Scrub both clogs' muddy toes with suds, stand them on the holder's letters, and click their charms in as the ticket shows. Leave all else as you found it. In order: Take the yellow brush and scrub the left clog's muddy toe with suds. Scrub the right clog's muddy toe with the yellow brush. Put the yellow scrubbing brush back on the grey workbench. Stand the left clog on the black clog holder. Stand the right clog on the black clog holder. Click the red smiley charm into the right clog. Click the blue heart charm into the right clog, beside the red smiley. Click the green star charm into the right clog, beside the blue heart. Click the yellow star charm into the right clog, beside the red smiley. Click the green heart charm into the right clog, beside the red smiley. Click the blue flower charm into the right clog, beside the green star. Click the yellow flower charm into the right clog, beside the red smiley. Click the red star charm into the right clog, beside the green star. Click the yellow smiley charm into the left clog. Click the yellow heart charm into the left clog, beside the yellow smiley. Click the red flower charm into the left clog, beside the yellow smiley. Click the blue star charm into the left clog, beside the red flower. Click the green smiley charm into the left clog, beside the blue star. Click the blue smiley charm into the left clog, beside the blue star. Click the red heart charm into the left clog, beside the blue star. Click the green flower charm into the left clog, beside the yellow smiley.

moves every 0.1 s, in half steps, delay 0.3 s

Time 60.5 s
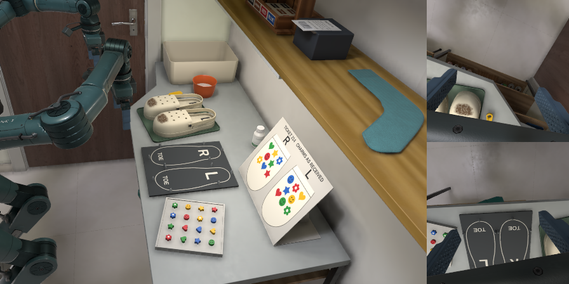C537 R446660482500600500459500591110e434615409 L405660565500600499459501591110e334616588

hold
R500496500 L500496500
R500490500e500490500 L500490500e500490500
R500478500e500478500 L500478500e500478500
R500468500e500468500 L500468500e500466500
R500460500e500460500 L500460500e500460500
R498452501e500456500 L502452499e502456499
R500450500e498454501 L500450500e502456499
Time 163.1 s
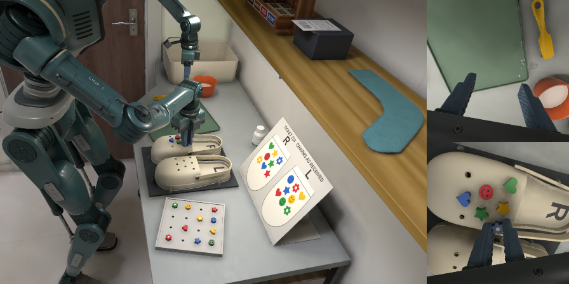C537 R497696501500600499575500566015e464630435 L492674581500600500503500600060e440590628

R500504500501500502506
hold
hold
R500490500
R500474500
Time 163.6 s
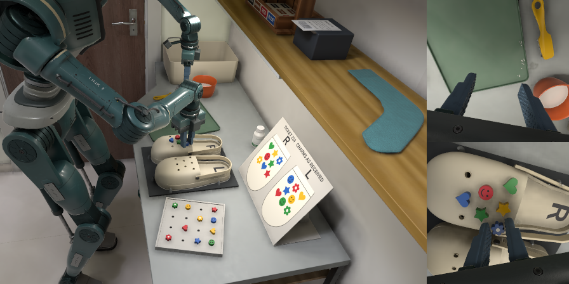C537 R497697501499600500575501566021e464630435 L492674581500600500503500600060e440590628

R500474500
R500490500
R500502500
R500502500500500500479
hold
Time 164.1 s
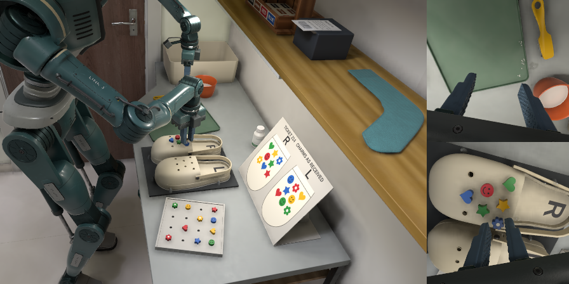C537 R497693501499600500575501566021e464629434 L492674581500600500503500600060e440590628

R500500500
hold
hold
hold
R500502500
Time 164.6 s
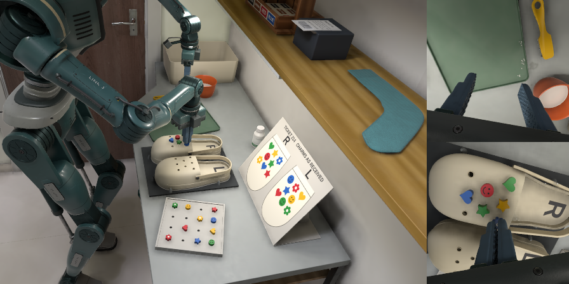C537 R497693501499600500575501566000e464629434 L492674581500600500503500600060e440590628

R500514500
R500524500
R500530500
R500538500
R499540498500500500500
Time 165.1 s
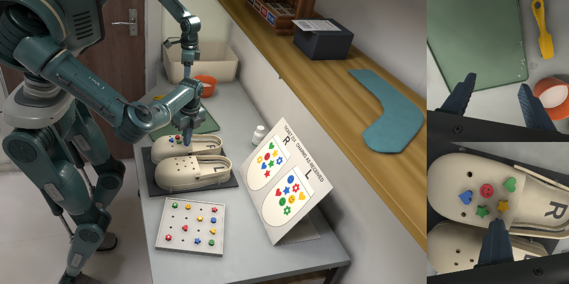C537 R497695501499600500575501566000e464629434 L492674581500600500503500600060e440590628

hold
hold
hold
R500516500
R499496498500500500524
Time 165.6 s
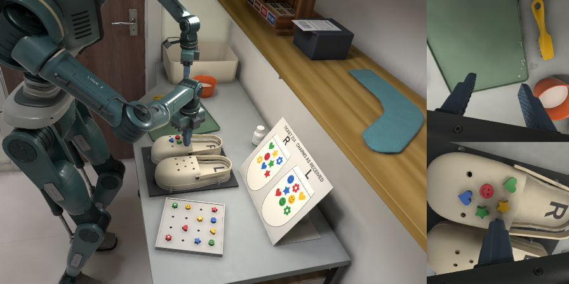C537 R497695501500600500575500566000e464629435 L492673581501600500503500600060e440589627

R500480494
R504470483
R511480451
R518492416e487494432
R522498391500502500500
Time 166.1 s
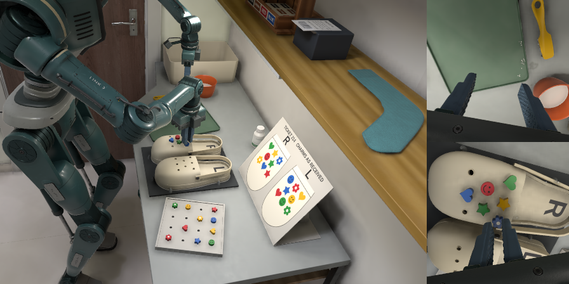C537 R497692500500600500575500566017e465629434 L492674581500600500503500600060e440590628

R523500380
R525500378500502500500
R525500378
R523502380
R525502378498502501500
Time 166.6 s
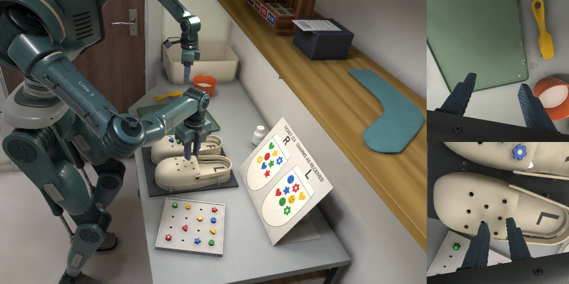C537 R502691474500600500576500565024e461625415 L492673581500600500503500600060e440590628

R525512378
R523526388500502500500
R518554416
R511574448500502500500
R503568476
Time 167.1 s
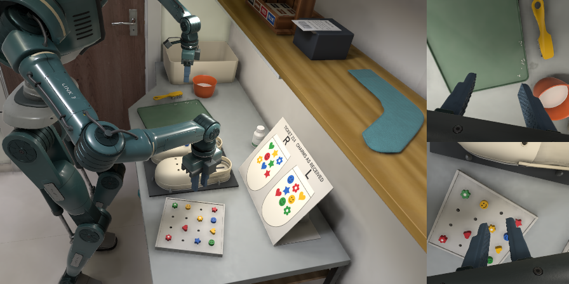C537 R509692441500600499577501564024e453619397 L492674581500600500503500600060e440590628

R500544494
R498520501
R500506500
hold
hold
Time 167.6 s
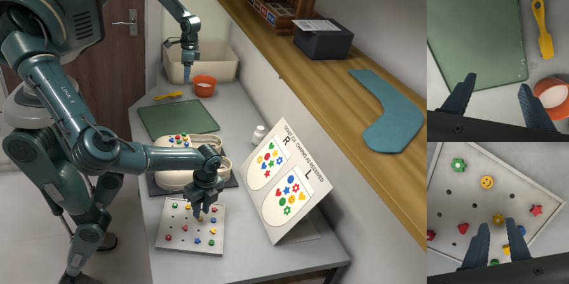C537 R511707431500600500577501563024e451623397 L492674581500600500503500600060e440590628

R501512502
R501524502
R498526501
R498518501
R500510500
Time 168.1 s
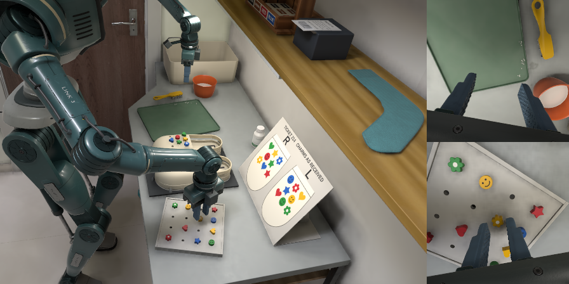C537 R511709431500600500577500563024e451623398 L492674581500600500503500600060e440590628

R500504500500502500476
hold
hold
hold
R500498500
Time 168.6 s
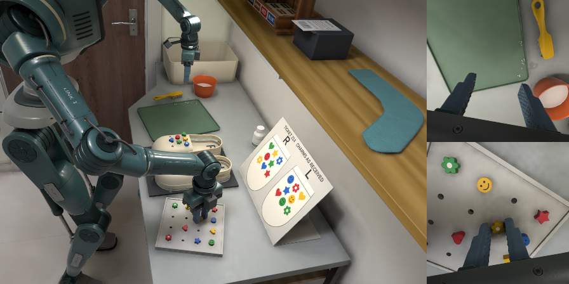C537 R511713431500600499578501563017e451625400 L492674581500600500503500600060e440590628

R500484500
R502464499
R500430500500498500500
R495406510
R484408543
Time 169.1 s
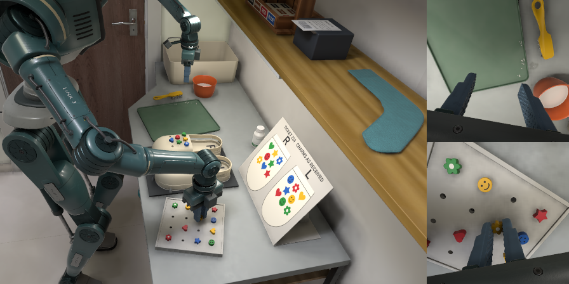C537 R511711431500600499578501563015e451624400 L492674581500600500503500600060e440590628

R471430580500498500500e507494502
R462462606
R457490619
R453502623
R454504624500498500500
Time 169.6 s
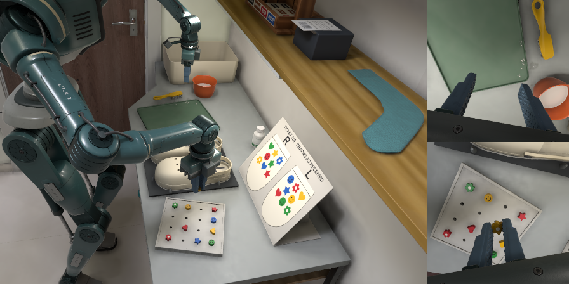C537 R507689443501600500577500564015e451618394 L492674581500600500503500600060e440590628

R455504623
R455504623501498502500
R455504623
R455504623500498500500
R459502615e510524594
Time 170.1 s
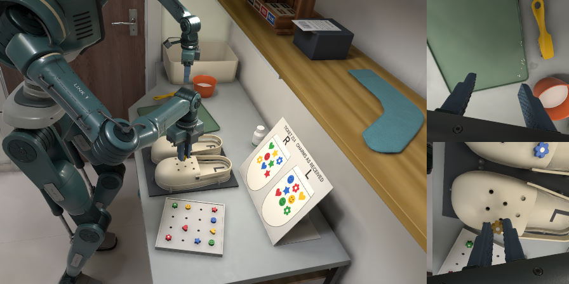C537 R494689477500600499576500565015e458625410 L492674581500600500503500600060e440590628

R462502604
R472502574
R484500546
R494500521
hold
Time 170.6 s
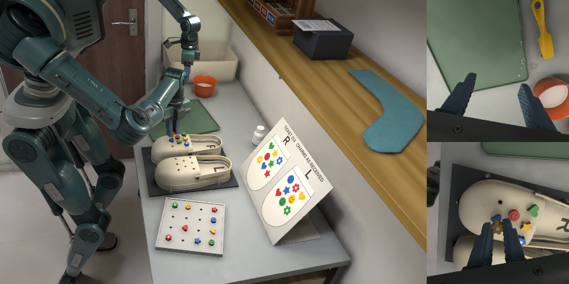C537 R483690508500600499575501566015e462631434 L492674581500600500503500600060e440589628

hold
R500512500
R500524500500498500500
R499524498
R500520500
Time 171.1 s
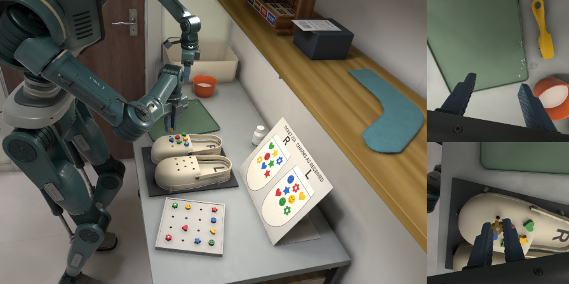C537 R481690511500600499576500565015e462632439 L492674581500600500503500600060e440589628

R500518500
R500514500
hold
R502504499
hold
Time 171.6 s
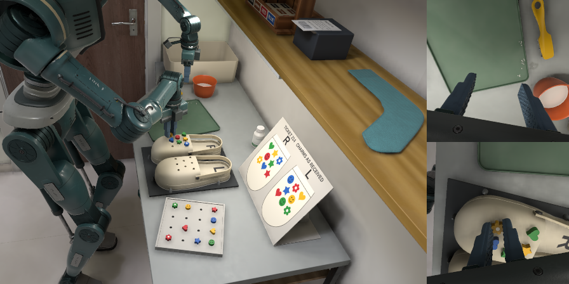C537 R481696511500600499575500566015e461633440 L492674581500600500503500600060e440589628

hold
R502504499500500500510
R502504499500500500506
hold
hold
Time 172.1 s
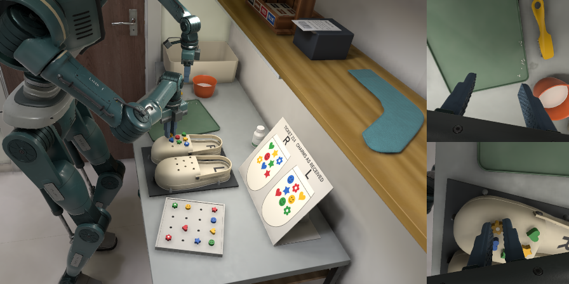C537 R481696512500600500575500566015e461634440 L492674581500600500503500600060e440589628

R500490500
R500476500
R500474500
R500490500
R500502500
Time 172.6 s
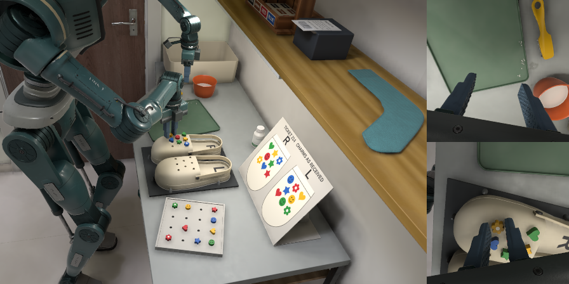C537 R482695511500600500575500566021e461633440 L492674581500600500503500600060e440589628

hold
hold
R500500500500500500479
hold
hold
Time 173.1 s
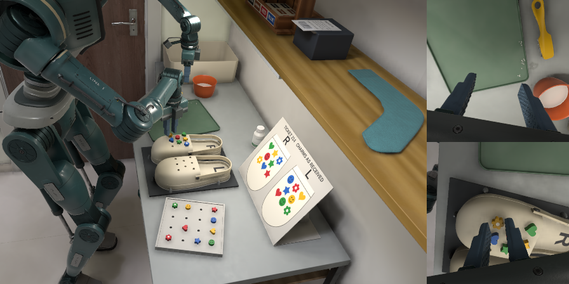C537 R482693511500600500575500566021e462633440 L492674581500600500503500600060e440589628

hold
R500502500
R500512500
R500524500
R500530500
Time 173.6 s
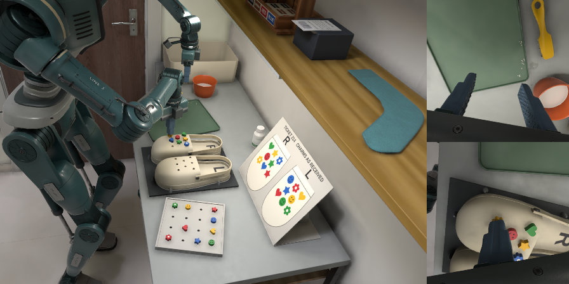C537 R482693511500600500575500566000e462633440 L492674581500600500503500600060e440589628

R499538498
R499540498
hold
hold
hold
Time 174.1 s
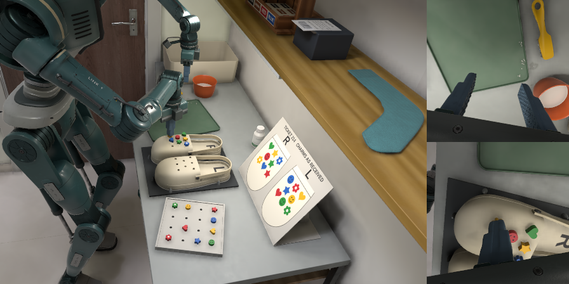C537 R482695511501600500575500566000e461633440 L492673581500600500503500600060e440589627

R499516498
R500496497501502502526e498506494
R503480492e499500490
R510470481
R529480448
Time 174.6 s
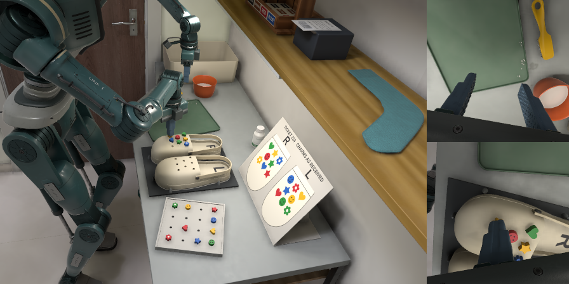C537 R482695511500600499575501566000e462633440 L492674581500600500503500600060e440590627

R551494412500502500500
R562498391
R565500383500502500500
R565500383
R567500382499504498500
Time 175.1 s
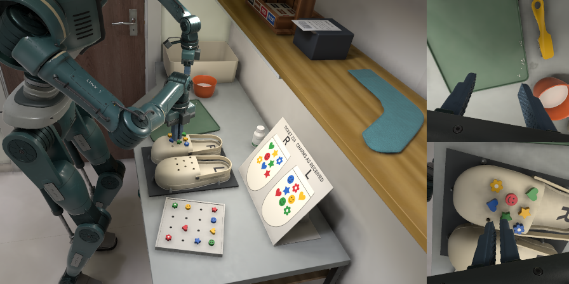C537 R490691497500600500576500565012e462630430 L492674581500600500503500600060e440589628

R567502382e487480445
R569502380498502501500e488482455
R565506383498502501500
R565516389500504500500
R551550412
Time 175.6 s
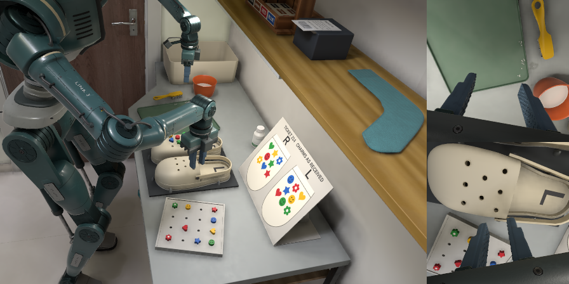C537 R508691465500600500577500563026e460623410 L492674581500600500503500600060e440590628

R534576439499502498500
R516572470499502498500
R505552493
R500526503
R498508501
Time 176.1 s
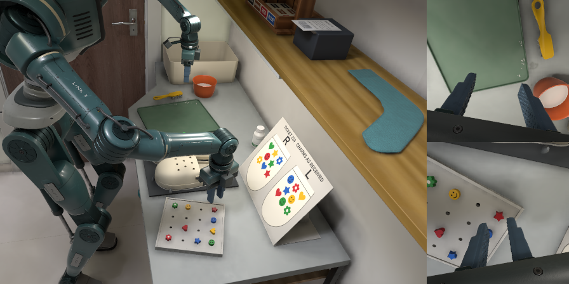C537 R522702441499600500579501561026e459622408 L492674581500600500503500600060e440590628

hold
hold
R500514500
R500526500500502500500
R500526503
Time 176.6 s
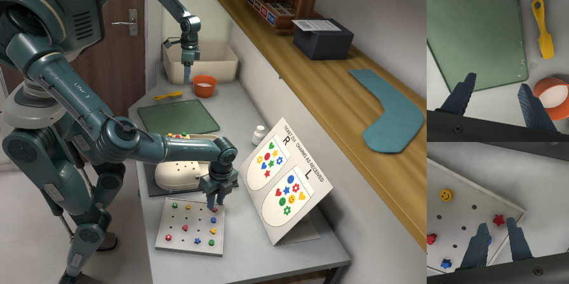C537 R522707440500600499579500561026e459624411 L492674581500600500503500600060e440590628

R501518502
hold
R500504500500500500474
hold
hold
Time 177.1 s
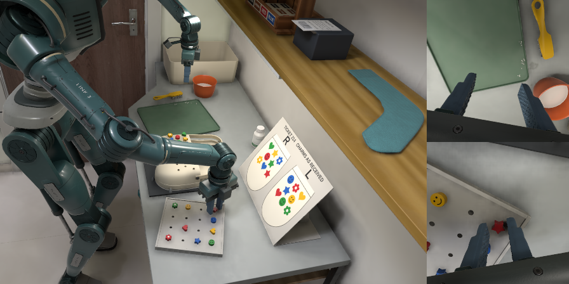C537 R522712441500600499580500561026e459626413 L492674581500600500503500600060e440590628

hold
R500498500
R500484500500502500500
R500464500500506500500
R500434500500516500500
